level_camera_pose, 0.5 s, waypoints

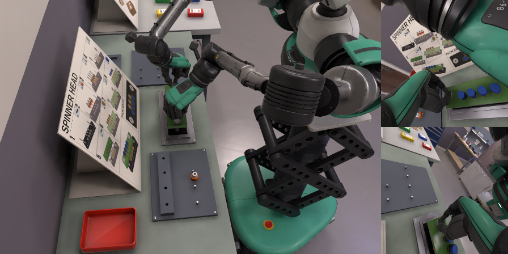R -45 723 861, -1 100 0, 66 1 75, 1, tips 17 35 124, 16 58 125, 7 45 63, -10 43 56, -22 42 51. L -28 723 704, -2 100 -1, 91 2 41, 0, tips 13 -37 123, 16 -60 124, 6 -44 66, -10 -42 58, -22 -41 53. Base. Camera 808, 1 74 67, 100 -2 0
R489681465499600500566501575001t500500500i500500500m500500500r500500500l500500500 L493681426498600499591502541000t500500500i500500500m500500500r500500500l500500500 B500500500

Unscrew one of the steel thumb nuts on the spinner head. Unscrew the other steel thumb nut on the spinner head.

R489682465500600499600500496022t498485501i499514501m500499508r500498508l501497508 L493682426499600499593501462020t503517502i499490502m500502506r500501507l501501506
